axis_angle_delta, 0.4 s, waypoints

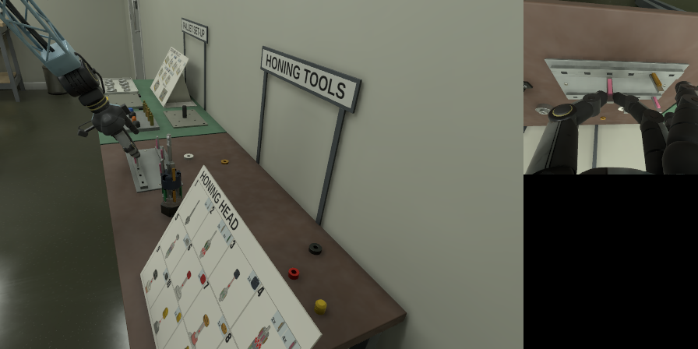R 725 42 92, 40 -22 -89, 58 81 6, 6, tips 0 -17 175, 30 112 167, 0 13 178, -30 112 167. Camera 15 -759 580, 80 36 -48, 45 -89 9

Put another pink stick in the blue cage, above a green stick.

position: -0.7 -3.5 2.9; rotation: 0.24 0.20 -0.95 21.6; gripper: 0.0; thumb: 0.0 1.1 -0.4; index: 0.0 -1.3 0.7; middle: 0.0 -1.7 -0.7; ring: 0.0 -1.3 0.7
